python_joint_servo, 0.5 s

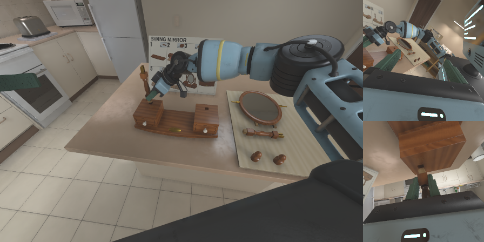R joints 126 19 -113 70 -47 37 145, 658 -3 123, 27 65 -71, -92 39 1, 23. L joints 67 45 1 134 -63 64 14, 347 152 375, 14 -99 -7, -92 -16 37, 110. Torso joints 437. Base. Camera 175 -20 448, 67 -17 -72, -25 -97 0
right.servo_j([2.195, 0.338, -1.972, 1.223, -0.821, 0.642, 2.528])
right.gripper.move(0.023)
left.servo_j([1.162, 0.793, 0.023, 2.337, -1.102, 1.114, 0.253])
left.gripper.move(0.110)
torso.move(0.437)
base.move(0.000, 0.000, 0.000)

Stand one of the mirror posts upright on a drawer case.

right.servo_j([2.187, 0.342, -1.975, 1.226, -0.826, 0.624, 2.526])
right.gripper.move(0.012)
